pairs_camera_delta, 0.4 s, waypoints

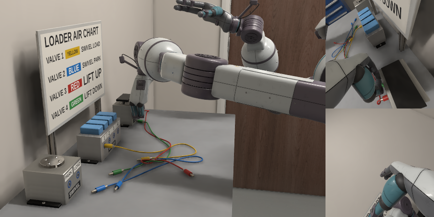R 101 -363 1306, -83 4 -56, -51 -47 72, 119, tips 21 -14 152, 30 130 154, 6 130 155. L -94 27 1432, 1 74 67, 11 -67 73, 0, tips 24 -49 133, 28 -66 136, 9 -55 85. Camera 488, 0 -96 -30

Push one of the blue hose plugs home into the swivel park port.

R: position x=+0 y=+0 z=+0 | L: position x=-10 y=+5 z=-50 rotation rx=-1.8 ry=-6.0 rz=+1.4 grip=+3 thumb thumb_x=+0 thumb_y=+10 thumb_z=+0 index index_x=-1 index_y=-11 index_z=+0 middle middle_x=+0 middle_y=-1 middle_z=+4
